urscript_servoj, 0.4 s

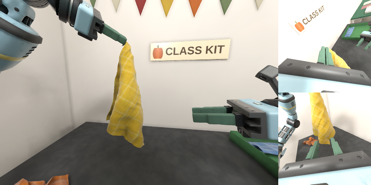R joints 130 59 -62 117 -61 37 -12, 517 -104 281, 34 93 -17, 94 -34 0, 40. L joints 154 32 -49 82 -92 74 -24, 573 117 500, 69 -67 -27, -66 -42 -62, 1. Torso joints 217. Base. Head 9 9. Camera 263 14 374, 98 15 -15, 15 -99 0
servoj([2.2763, 1.0244, -1.0778, 2.0355, -1.0628, 0.6458, -0.2141]) # right
rq_move(162) # right
servoj([2.6894, 0.5604, -0.8501, 1.4342, -1.6024, 1.2930, -0.4138]) # left
rq_move(253) # left
set_torso([0.217])
set_base([0.000, 0.000, 0.0000])
set_head([0.1506, 0.1503])

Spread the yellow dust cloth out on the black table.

servoj([2.7027, 0.5638, -0.8882, 1.4914, -1.7176, 1.2783, -0.0612]) # left
rq_move(255) # left
